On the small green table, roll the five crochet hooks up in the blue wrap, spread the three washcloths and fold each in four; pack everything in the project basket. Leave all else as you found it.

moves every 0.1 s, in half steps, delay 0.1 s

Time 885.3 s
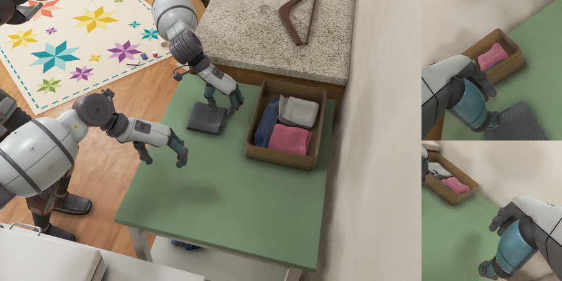C550 R467727423517598498598483490070t521513653i530603655m505603655e350689345 L510750497506600498404506526033t522469653i530415655m506415655e442690615

L449490516t500510500i500491500m500490500
L441494518t500509500i500491500m500491500e484494529
L441502518t500506500e484494529
L445506516
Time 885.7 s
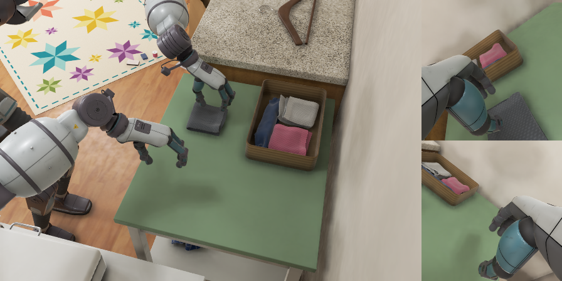C550 R467727423517598498598483490070t521513653i530603655m505603655e350689345 L500747501507600498404507526052t521478653i530406655m506405655e439689621

R500502500 L448516517
L448522517
L448530517
L448532514e485510519
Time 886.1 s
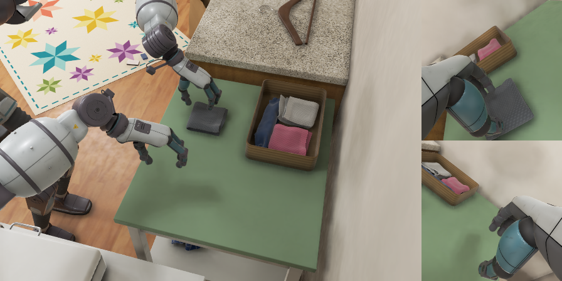C550 R467727423517598498598483490070t521513653i530603655m505603655e350689345 L488749504507600498404507526057t521481653i530403655m506403655e435691626

L466522509
L488508504
hold
hold
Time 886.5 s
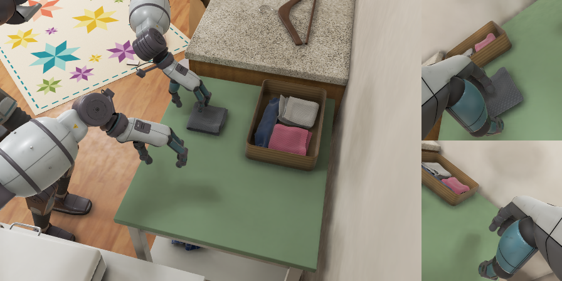C550 R466727423517598498598483490070t521513653i530603655m505603655e350689345 L481754506507600498404507526057t521481653i530403655m506403655e433693629

hold
L500504500t500499500i500501500m500501500
L500510500
L499518498
